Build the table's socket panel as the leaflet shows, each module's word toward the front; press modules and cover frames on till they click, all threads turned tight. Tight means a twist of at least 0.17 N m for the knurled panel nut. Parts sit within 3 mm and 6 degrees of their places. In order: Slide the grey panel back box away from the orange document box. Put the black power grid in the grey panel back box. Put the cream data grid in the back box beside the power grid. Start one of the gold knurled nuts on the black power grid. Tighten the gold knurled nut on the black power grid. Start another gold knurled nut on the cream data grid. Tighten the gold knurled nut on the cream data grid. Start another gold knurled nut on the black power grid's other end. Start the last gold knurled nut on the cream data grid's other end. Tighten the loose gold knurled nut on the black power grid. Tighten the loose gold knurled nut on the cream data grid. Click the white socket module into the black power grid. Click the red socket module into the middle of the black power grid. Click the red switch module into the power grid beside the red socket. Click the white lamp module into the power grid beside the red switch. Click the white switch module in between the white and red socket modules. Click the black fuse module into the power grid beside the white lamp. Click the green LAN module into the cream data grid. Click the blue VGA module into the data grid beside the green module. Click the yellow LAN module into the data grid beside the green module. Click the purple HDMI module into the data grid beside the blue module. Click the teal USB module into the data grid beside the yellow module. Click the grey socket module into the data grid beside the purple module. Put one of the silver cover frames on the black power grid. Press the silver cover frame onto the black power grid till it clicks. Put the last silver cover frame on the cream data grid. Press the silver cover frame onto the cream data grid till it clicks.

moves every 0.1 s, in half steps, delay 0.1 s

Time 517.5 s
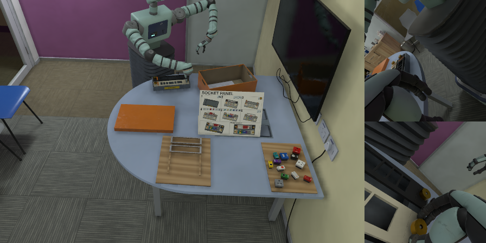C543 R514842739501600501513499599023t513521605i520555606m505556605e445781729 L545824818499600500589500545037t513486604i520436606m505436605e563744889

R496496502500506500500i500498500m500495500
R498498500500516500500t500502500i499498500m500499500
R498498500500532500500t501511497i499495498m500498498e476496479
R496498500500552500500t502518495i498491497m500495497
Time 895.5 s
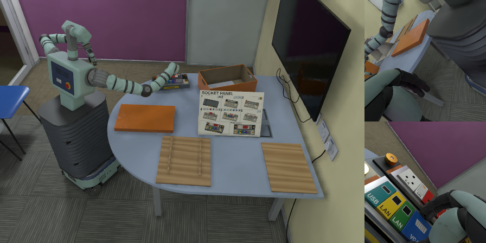C543 R481840735501600501485499599045t513510604i520568605m505568604e440809658 L321824769501600500431501572054t513494604i520428606m505427605e236779779

R500496496t500498501i500502500m501506503e497502508
Rt500492500i500507500m501513501
R498498498i500507500m500514500
Rm500515499
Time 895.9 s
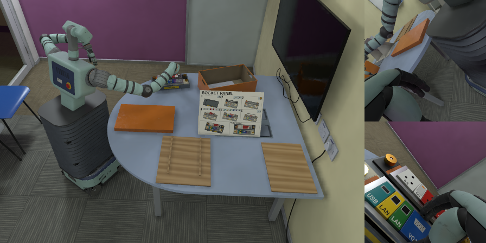C543 R481839734500600501485499599050t513508605i520571605m506569607e440809658 L322824769500600500431500572054t513494604i520428606m505427605e235779778

R498498498m499501499
R496508498m499497499
R496516498t500501500i500498500m499500499
R498514498t500503500i500495500m500496499
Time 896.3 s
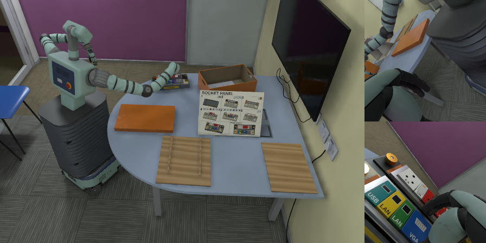C543 R481841734500600500484500599062t513503605i520576605m506578606e440809658 L322824769500600500431500572054t513494604i520428606m505427605e235778778

Rm500495500
Rt500503500i500501500m500495500
Rt500503499i500501500m500500501
Rt500505500i500496500m500497500
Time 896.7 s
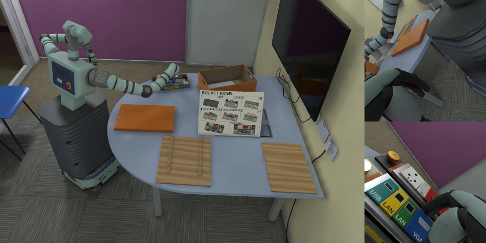C543 R481842734500600500484500599056t513505605i520574605m505573605e440810658 L322824769500600500431500572054t513494604i520428606m505427605e235779778

Rt501520498i499488499m500490498
Rt502534494i499481498m499482496
Rt503537492i498481498m499481496
Rt503539490i498479497m499479495
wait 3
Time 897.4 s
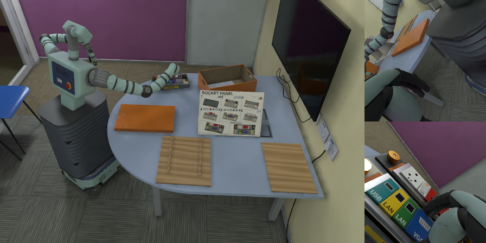C543 R481842734500600500484500599051t513507605i520571605m505571605e440810658 L322824769500600500431500572054t513494604i520428606m505427605e235779778

hold
hold
R500496498
R500494498
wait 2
R500496498t501521497i499489499m500490498
R500498498t499500500i500499500m500499500
Rt500499500i500501500m500501500
R498496498t500499500i500502500m500502500
R498478498t500499500i500502500m500502500
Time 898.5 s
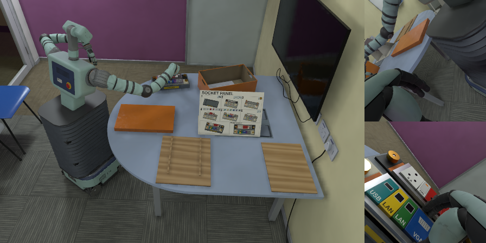C543 R481842734500600500484500599055t513505605i520573605m505572605e440810658 L321824769500600500431500572054t513494604i520428606m505427605e235778778

R498458496t500497500i500503500m500504500
R491440493t500494499i500505500m500506500
R477430488t500496499m500505500
R455442473t500497500
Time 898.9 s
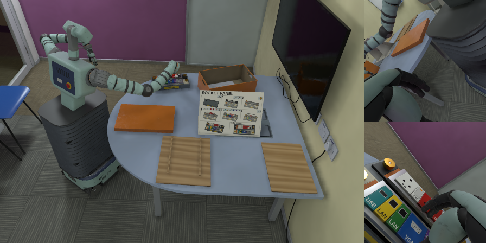C543 R480833734500600500484500599064t513501604i520577605m505578605e442806655 L322824769500600500431500572054t513494604i520428606m505427605e235779778

R432462459t500498500i500502500m500502500
R419472451t500497500i500503500m500502500
R413476451t500498500i500502500
R411478449t500496500i500504500m500504500
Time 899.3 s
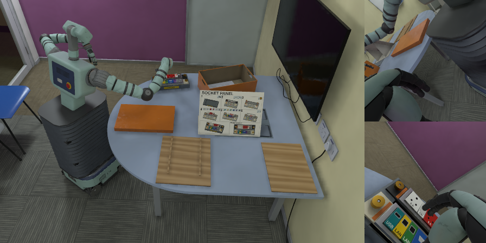C543 R467825726501600500485500599069t513498604i520580605m505580605e442807643 L322824769500600500431500572054t513494604i520428606m505427605e235779778

R411478449t500499500i500502500m500502500e490500437
R411478449t500496500i500504500m500505500
R413478451t500498500i500502500m500502500
R415480451t500495499i500504499m500505500
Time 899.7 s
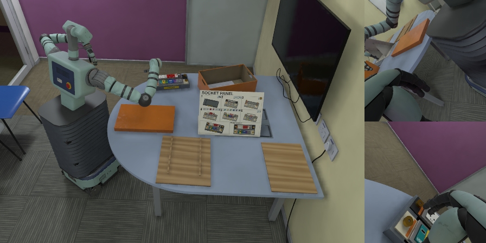C543 R448820716501600500485500599076t513495604i520584605m505584605e440806628 L322824769500600500431500572054t513494604i520428606m505427605e235779778

R420480454t500499500i500502500m500502500e490488457
R437484463t500497499i500503499m500504500
R456488475
R475492485
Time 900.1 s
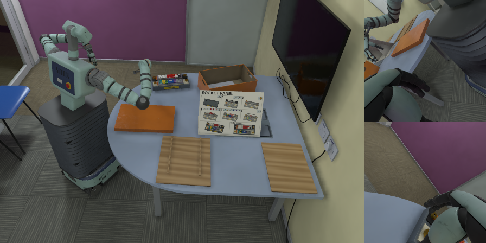C543 R432817706501600500485500599080t513491604i520589604m505588605e438803617 L322824769500600500431500572054t513494604i520428606m505427605e235779778

hold
hold
hold
hold
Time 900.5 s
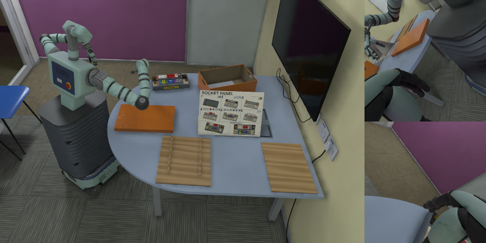C543 R429816705500600500484500599080t513490603i520585605m505589605e438802616 L322824769500600500431500572054t513494604i520428606m505427605e235779778

hold
hold
hold
hold
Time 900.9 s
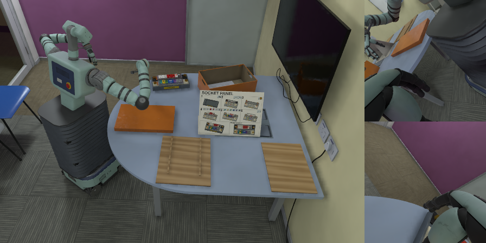C543 R429816705500600500484500599080t513490603i520585605m505589605e438802616 L322824769500600500431500572054t513494604i520428606m505427605e235779778

hold
hold
hold
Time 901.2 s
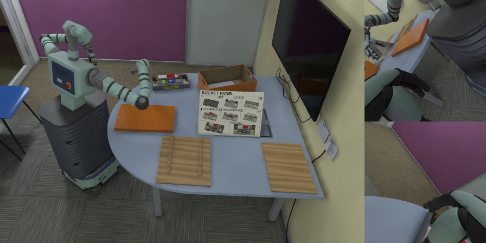C543 R429816705500600500484500599080t513490603i520585605m505589605e438802616 L322824769500600500431500572054t513494604i520428606m505427605e235779778

hold
hold
hold
hold
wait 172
done
